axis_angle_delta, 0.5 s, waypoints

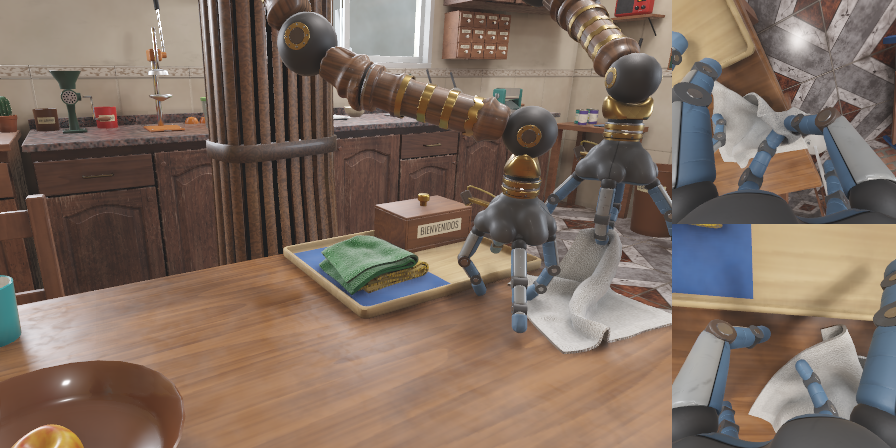R 656 -20 21, -5 3 -100, 78 62 -2, 60, tips 0 -40 179, 146 0 158, 0 39 179, -146 0 158. L 744 159 102, 1 -4 -100, -19 98 -4, 4, tips 0 14 174, 116 0 177, 1 -10 173, -116 0 177. Base. Camera 1039 -749 389, -72 62 -30, 65 76 0

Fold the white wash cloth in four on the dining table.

right position: 1.2 -1.9 0.0; rotation: -0.47 0.86 -0.21 0.1; gripper: 6.0; thumb: 0.0 0.0 0.0; index: 0.1 0.0 0.0; middle: 0.0 0.0 0.0; ring: 0.0 0.0 0.0
left position: 0.0 0.0 0.0; gripper: 0.0; thumb: 0.0 -0.3 -0.2; index: 0.0 0.0 -0.1; middle: -0.1 0.6 -0.3; ring: 0.0 0.0 0.0
base: 0.0 0.0 0.0
